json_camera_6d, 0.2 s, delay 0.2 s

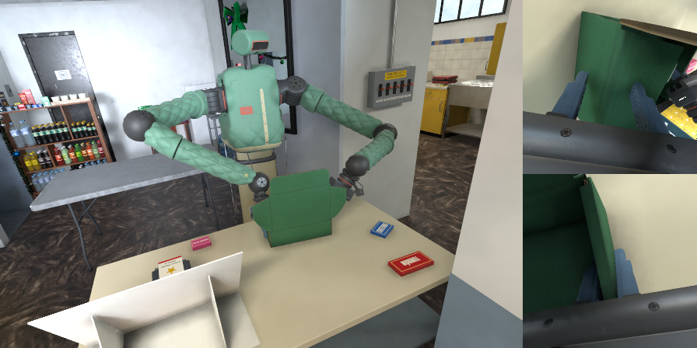R 28 241 1103, 18 98 -6, -98 17 -14, 14. L 259 137 1116, -54 82 21, -82 -44 -37, 52. Base. Camera 676, -10 -91 -39
{"right": {"position": [0.028, 0.241, 1.103], "rotation": [0.129, -0.088, -0.988, -0.975, 0.169, -0.142], "gripper": 0.014}, "left": {"position": [0.259, 0.137, 1.116], "rotation": [0.204, 0.370, -0.906, -0.818, -0.445, -0.366], "gripper": 0.052}, "base": [0.000, 0.000, 0.000]}

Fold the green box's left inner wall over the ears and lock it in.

{"right": {"position": [0.029, 0.247, 1.105], "rotation": [0.124, -0.105, -0.987, -0.976, 0.169, -0.141], "gripper": 0.014}, "left": {"position": [0.235, 0.148, 1.114], "rotation": [0.201, 0.365, -0.909, -0.972, -0.039, -0.230], "gripper": 0.058}, "base": [0.000, 0.000, 0.000]}
